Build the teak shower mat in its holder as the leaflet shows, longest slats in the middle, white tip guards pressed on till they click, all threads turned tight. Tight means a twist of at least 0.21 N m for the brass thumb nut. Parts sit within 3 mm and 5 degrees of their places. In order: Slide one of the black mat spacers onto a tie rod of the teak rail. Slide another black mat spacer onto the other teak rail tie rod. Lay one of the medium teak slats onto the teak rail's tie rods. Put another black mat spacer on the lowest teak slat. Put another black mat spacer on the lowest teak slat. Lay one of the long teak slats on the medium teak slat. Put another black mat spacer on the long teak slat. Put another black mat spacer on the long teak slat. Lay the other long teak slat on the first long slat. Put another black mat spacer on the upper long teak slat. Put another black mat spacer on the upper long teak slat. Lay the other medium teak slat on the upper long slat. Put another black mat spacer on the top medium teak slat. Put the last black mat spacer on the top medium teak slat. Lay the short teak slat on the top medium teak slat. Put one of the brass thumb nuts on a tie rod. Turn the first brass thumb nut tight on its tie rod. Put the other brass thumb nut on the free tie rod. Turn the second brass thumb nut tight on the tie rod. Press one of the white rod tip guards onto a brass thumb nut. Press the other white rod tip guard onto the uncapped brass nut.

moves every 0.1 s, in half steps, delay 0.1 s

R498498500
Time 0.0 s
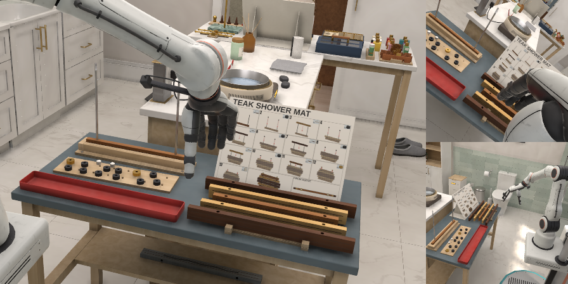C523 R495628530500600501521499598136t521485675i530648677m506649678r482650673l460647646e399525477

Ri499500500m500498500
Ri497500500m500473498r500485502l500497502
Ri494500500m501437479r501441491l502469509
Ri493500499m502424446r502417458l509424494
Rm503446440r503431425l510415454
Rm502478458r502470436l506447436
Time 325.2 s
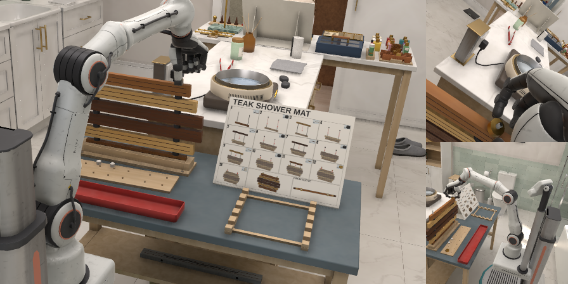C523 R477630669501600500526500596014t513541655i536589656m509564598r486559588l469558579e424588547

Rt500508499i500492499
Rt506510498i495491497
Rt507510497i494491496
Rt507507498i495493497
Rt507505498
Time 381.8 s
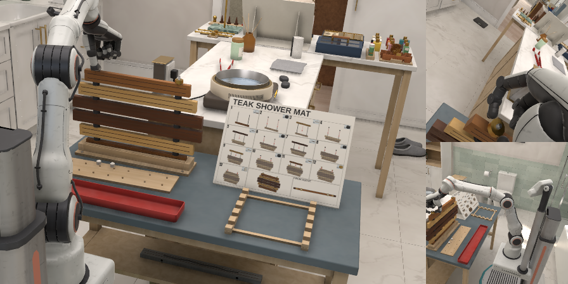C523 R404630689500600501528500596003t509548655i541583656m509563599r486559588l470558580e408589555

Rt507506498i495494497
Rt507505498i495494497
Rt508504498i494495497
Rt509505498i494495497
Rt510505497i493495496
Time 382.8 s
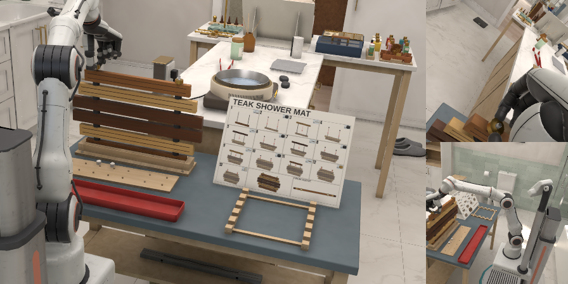C523 R405630689500600501528500596009t524544655i526586656m509563599r486559588l470558580e408589555

Rt502495500i499506500
Rt500495500
Rt495497500i504503500
Rt488501500i511499500
Rt484505500i515495500
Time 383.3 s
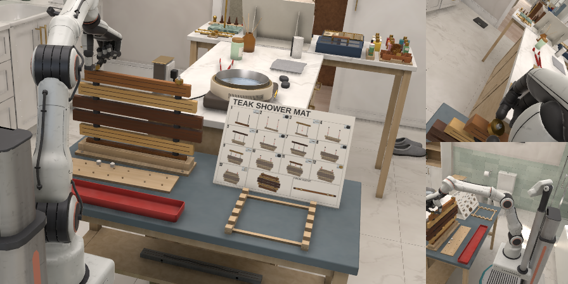C523 R404630689500600501528500596017t523539655i527592657m509563599r486559588l470558580e408589555

Rt486507500i513494500
Rt494508499i505493499
Rt502509499i497492498
Rt507510498i494490497
Rt508507498i495492497
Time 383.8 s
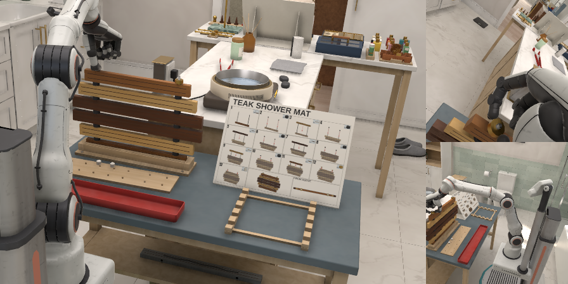C523 R404630689500600501528500596002t510550655i539582656m509563599r486559588l470558580e408589555

Ri496494497
Rt508505498i495495497
Rt509504498i494495497
Rt510504497i493495496
Rt511505497i493495497
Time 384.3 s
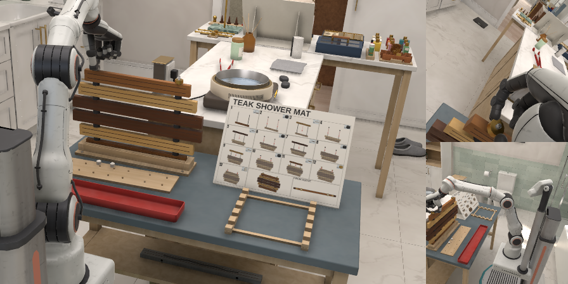C523 R405629689500600501528499596005t514547655i535583656m509563599r486559588l470558580e408589555

Rt511507496i494495496
Rt510508497i495494497
Rt509509496
Rt504499500i497501500
Rt503497500i499504500
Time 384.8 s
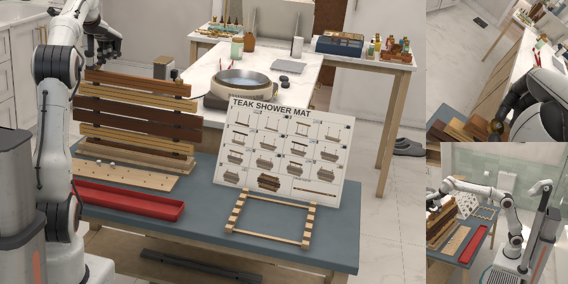C523 R405630689500600501528499596010t525544655i526586656m509563599r486559588l470558580e408589555

Rt501495500i499506500
Rt497496500i502504500
Rt490499500i508501500
Rt485504500i514496500
Rt485507500i515494500
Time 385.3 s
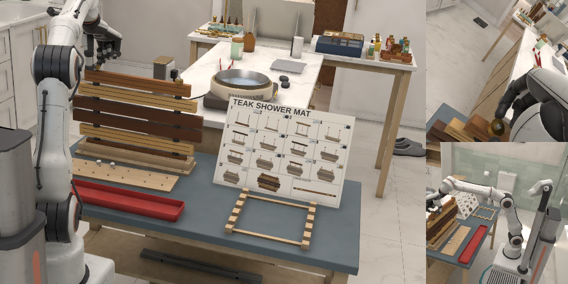C523 R404630689500600501528500596017t519540655i531592657m509563599r486559588l470558580e408589555

Rt491507499i508493499
Rt499508499i500492499
Rt506510498i495490497
Rt507510498i494491497
Rt507506498i495494497
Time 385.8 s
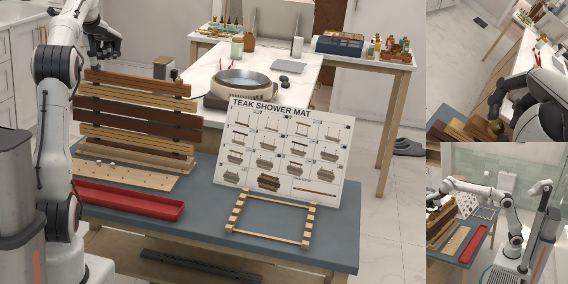C523 R404630689500600501528500596001t510550655i540581656m509563599r486559588l470558580e408589555

Rt507505498
Rt509504498i495495497
Rt510504497i494495496
Rt511505497i493495496
R500500498t511506496i493495496
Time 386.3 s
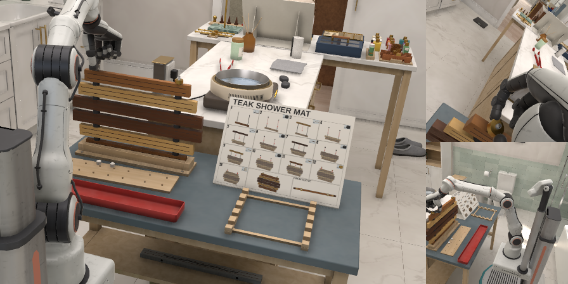C523 R405630689500600501528500596006t515547655i534584656m509563599r486559588l470558580e408589555

Rt511507497i494494497
Rt510508497i496493497
hold
Rt503498500i498503500
Rt502496500i499506500
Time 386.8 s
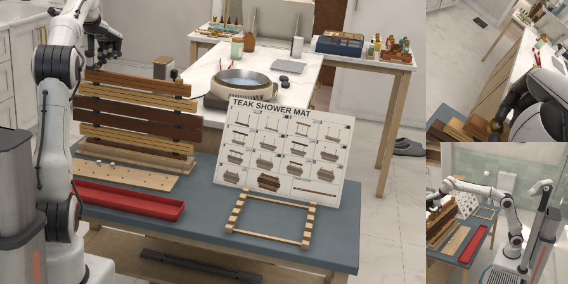C523 R405630689500600501528499596010t525543655i525586656m509563599r486559588l470558580e408589555

Rt500496500
Rt494498500i506502500
Rt487502500i512498500
Rt484505500i515495500
Rt488507500i511493500
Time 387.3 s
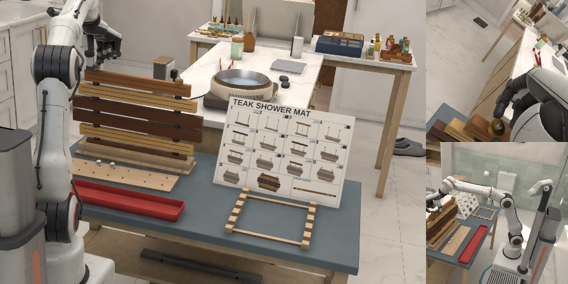C523 R404630689500600501528500596015t516541655i534590657m509563599r486559588l470558580e408589555

Rt496508499i504493499
Rt504509498i497491497
Rt507510497i494490496
Rt507507498
Rt507506498i495494497
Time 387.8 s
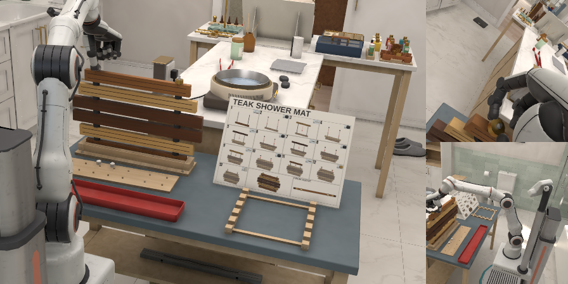C523 R404630689500600501528500596001t511550655i540582656m509563599r486559588l470558580e408589555

Rt508505498i494495497
Rt509505498i493495497
Rt511505497i493495497
Rt511506496i493495496
Rt512507496i494494496
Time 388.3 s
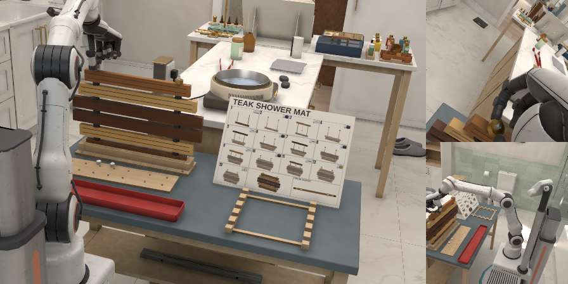C523 R405630689500600501528499596007t516546656i533585657m509563599r486559588l470558580e408589555

Rt510509496i495493496
Rt509509496i498493497
Rt504499499i498502500
Rt502496500i499505501
Rt501496500i499505500
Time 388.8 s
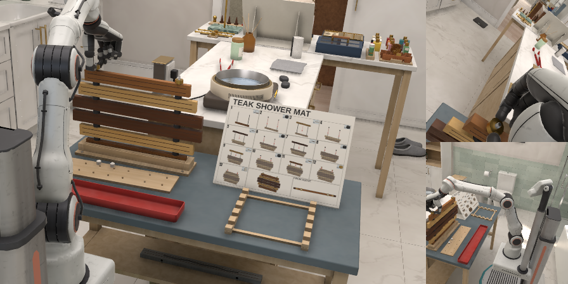C523 R405630689500600501528499596012t525543655i525588656m509563599r486559588l470558580e408589555

Rt496497500i503503500
Rt490500500i510500500
Rt485504500i515496500
Rt486507500i514494500
Rt492507499i506493499
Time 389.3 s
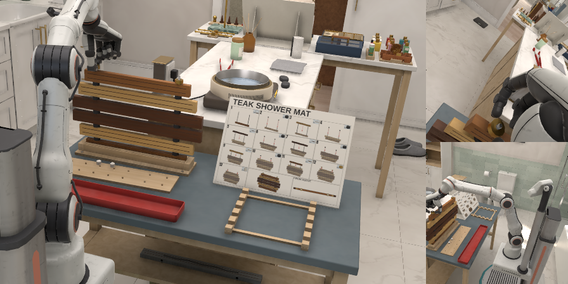C523 R404630689500600501528500596013t513542655i538589657m509563599r486559588l470558580e408589555

Rt501509499i499492498
Rt506510498i494490497
Rt508508498i494492497
Rt507506498
Rt508506498i495494497
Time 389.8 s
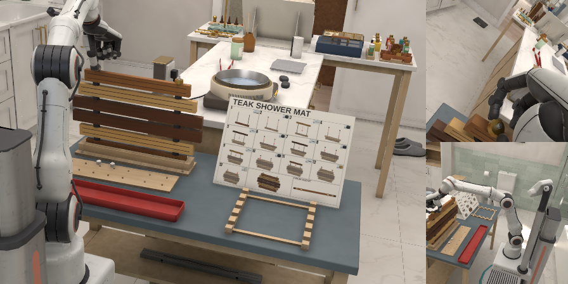C523 R404630689500600501528500596003t511549655i539583656m509563599r486559588l470558580e408589555

Rt509506498i495494497
Rt510506497i494494496
Rt511506496i493494496
Rt511507496i493494496
Rt510508496i494493496
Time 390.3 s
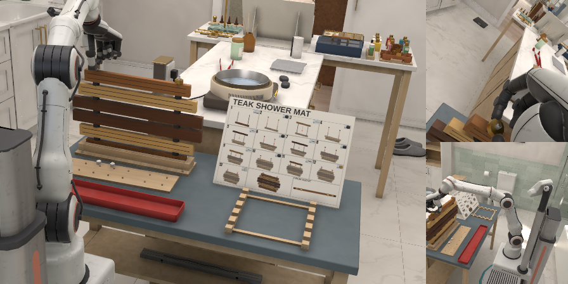C523 R405630689500600501528500596008t519545655i531585657m509563599r486559588l470558580e408589555

Rt508509496
Rt504500500i497501500
Rt502497500i499504500
Rt501495500i499506500
Rt499496500i501504500
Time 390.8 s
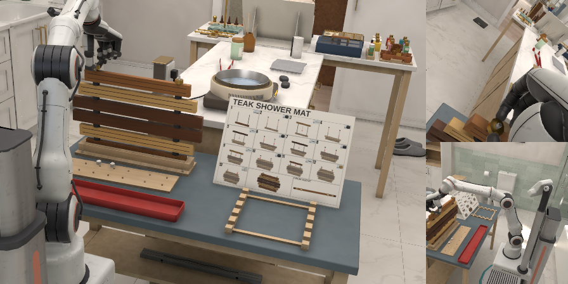C523 R405630689500600501528499596013t526542655i525589656m509563599r486559588l470558580e408589555

Rt492499500i507501500
Rt486503500i513497500
Rt484506500i515494500
Rt489507499i509493499
Rt498508499i502493499
